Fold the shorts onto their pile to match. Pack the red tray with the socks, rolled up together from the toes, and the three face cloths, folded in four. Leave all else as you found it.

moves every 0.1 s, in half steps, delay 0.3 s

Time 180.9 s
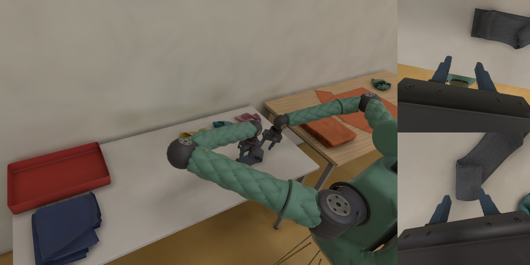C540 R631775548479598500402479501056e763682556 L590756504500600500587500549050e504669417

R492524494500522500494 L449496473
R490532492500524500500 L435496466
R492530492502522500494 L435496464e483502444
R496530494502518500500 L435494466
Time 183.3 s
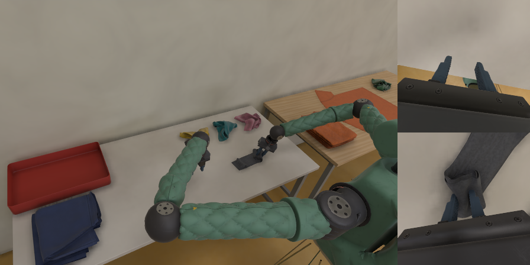C540 R626791548474596507406473521017e759693557 L522754471500600500587500549050e495674350

R502510500500500500493
hold
R502510498500500498494
R502510498500500498494
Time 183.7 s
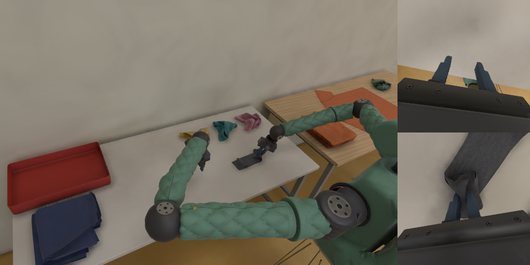C540 R626791548473596506406472521012e759693557 L522754471500600500587500549050e495674350

R502510500500500498494
hold
hold
hold
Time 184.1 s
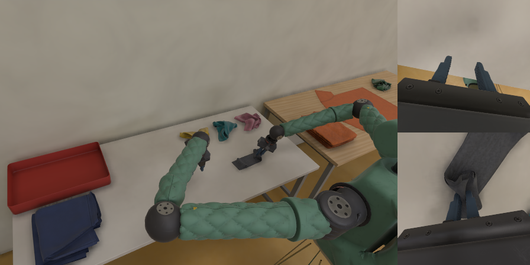C540 R625791548472596507406471521011e758693557 L522754471500600500587500549050e495674350

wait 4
L504496502
hold
L504496500
hold
hold
L504496500
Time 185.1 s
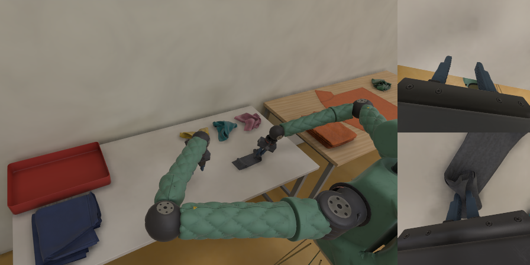C540 R625791548472596506406472521011e758693557 L523754472500600500587500549050e495674351

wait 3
R502498498498498492500
R498484498496496484500
R494476498495492478500
R492472496495490478500
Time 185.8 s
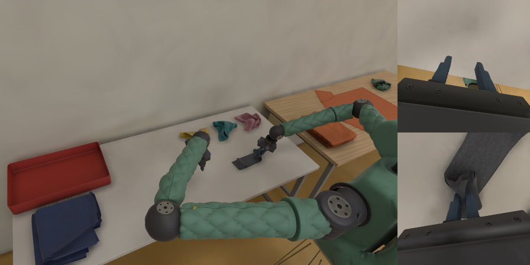C540 R625791548473596506406472521011e758693557 L523753472500600500587500549050e495674351

R494472494497488478500
R494474494499488478500
R494476494499486478500
R492478494499482476500e428480502
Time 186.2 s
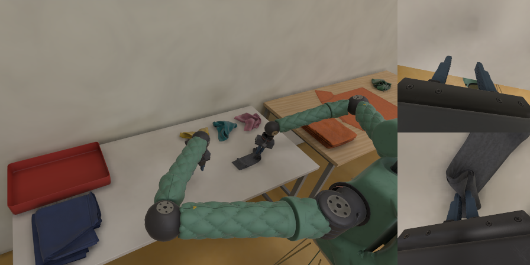C540 R624786548487599502402487516010e751689558 L522754472500600500587500549050e495674350

R492482492499478476500e426478502
R490482490499476474500 Le500498518
R490486490501476474500
R488480492503474474500
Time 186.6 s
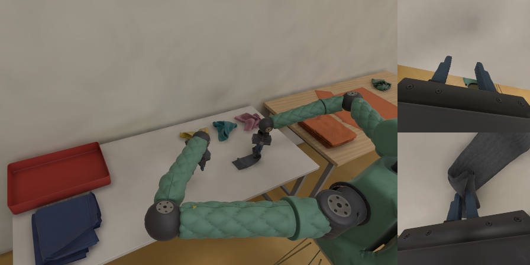C540 R622782546504600500400504505009e740684559 L523753472500600500587500549050e495673350

R490488490505474474500
R490494488505474474500e416486490
R488494490507474476500
R486496490507476476500
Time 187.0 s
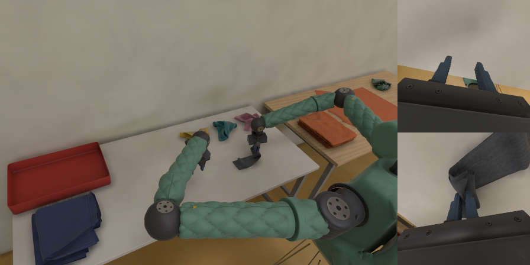C540 R619779545522598503403522487009e726679559 L523753472500600500587500549050e495673350

R486502488509476476500
R484500488509476478500
R486500488509476478500
R486502488511478478500
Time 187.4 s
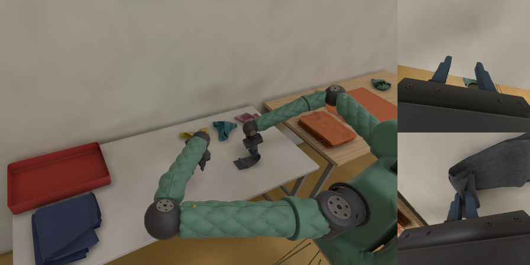C540 R616779542537592512413539472009e711675557 L523754472500600500587500549050e495672351

R486502488513480478500
R484502488513482480500
R486504490513484480500e423502470
R488506492513486480500
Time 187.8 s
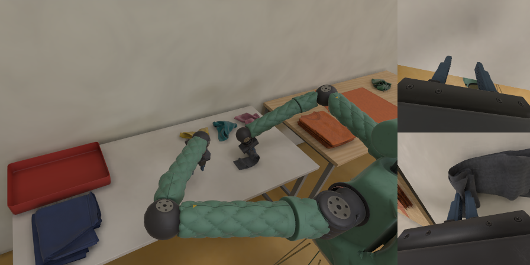C540 R612780540549584525426555461008e697674553 L523753472500600500587500549050e495672351

R488508492512488482500
R488510492512490482500
R490514490512492482500
R490512492512492484500
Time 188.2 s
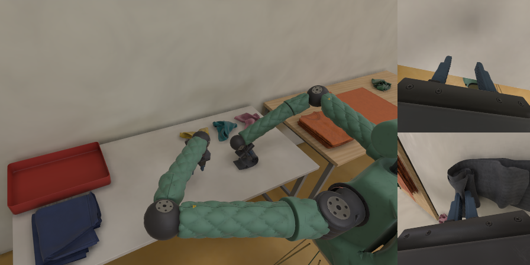C540 R609781538557573538439568459008e683673548 L523754472500600500587500549050e495672351

R496506494508496490500
R498500496504498496500
hold
hold
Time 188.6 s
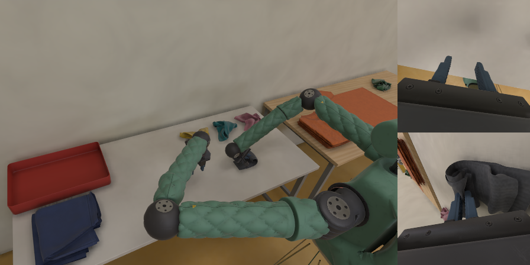C540 R606784537562563547450578462008e672675543 L523753472500600500587500549050e495672351

hold
hold
R504498500
hold
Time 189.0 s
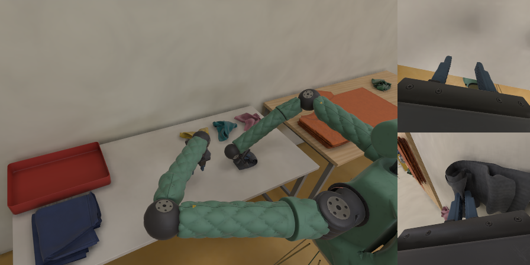C540 R606784537562562548451579463008e670676542 L523753472500600500587500549050e495672351

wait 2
R496498494502500498500
R490500490502502496500
R488500490502502496500
R492498494502502496505
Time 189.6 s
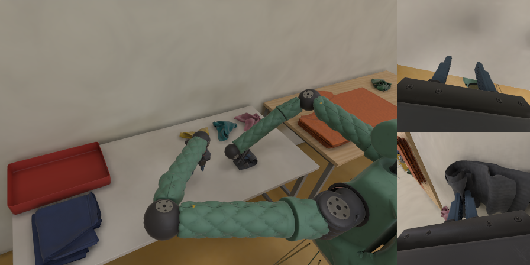C540 R606785537562562548451579463008e670676542 L523753472500600500587500549050e495672351

R498498498502504498500
R502496498500508500510
R504494500500508500500
R502494498500506500500
